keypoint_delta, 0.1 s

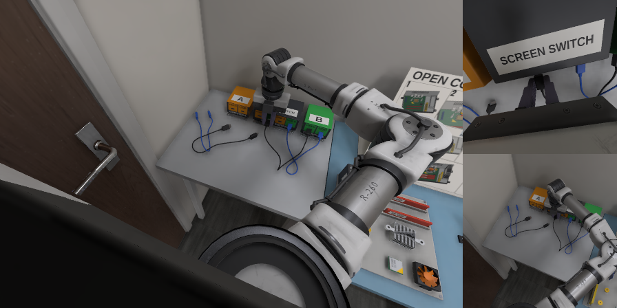R 134 530 529, 4 100 -1, 93 -4 -37, 17. Camera 574, 0 81 58, 100 0 0

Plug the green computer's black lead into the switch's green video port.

R501500501508500497492500503
